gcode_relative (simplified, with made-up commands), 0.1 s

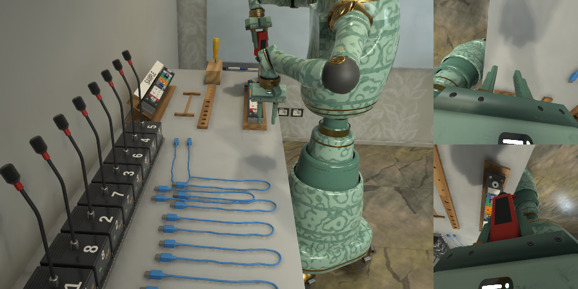R 312 -265 1021, -18 30 -94, -87 -50 0, 42. L 300 300 911, 0 0 -100, 100 0 0, 35. Base. Camera 382 1554 1474, 6 -88 -47, -100 -7 1

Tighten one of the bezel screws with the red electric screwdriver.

T1 G91 G1 X0.0 Y0.0 Z-3.0 A0.0 B0.0 C0.0 S31.8
